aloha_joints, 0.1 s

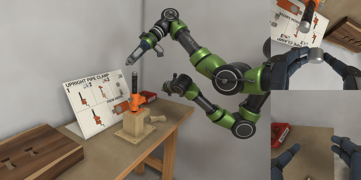R joints 6 9 120 -52 -83 154, 473 -464 160, -27 -80 -53, -95 32 -1, 66, tips 0 -42 146, 12 41 147, -12 41 147. L joints -45 71 58 -58 -110 -66, 709 -206 390, 67 -14 -73, 13 99 -7, 26, tips 0 22 145, 12 -22 146, -12 -20 146. Torso joints 495. Base. Camera 611 558 528, 9 -94 -33, -100 -10 1
[-0.783, 1.245, 1.006, -1.013, -1.912, -1.149, 0.20, 0.000, 0.022, 0.145, 0.012, -0.022, 0.146, -0.012, -0.020, 0.146, 0.103, 0.157, 2.098, -0.900, -1.444, 2.688, 0.52, 0.000, -0.042, 0.146, 0.012, 0.041, 0.147, -0.012, 0.041, 0.147, 0.495, 0.000, 0.000, 0.000]

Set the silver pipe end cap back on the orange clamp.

[-0.834, 1.294, 0.854, -1.013, -1.907, -1.148, 0.09, 0.000, -0.002, 0.136, 0.012, -0.003, 0.139, -0.012, -0.001, 0.138, 0.102, 0.158, 2.098, -0.900, -1.445, 2.688, 0.53, 0.000, -0.042, 0.146, 0.012, 0.042, 0.147, -0.012, 0.042, 0.147, 0.495, 0.000, 0.000, 0.000]
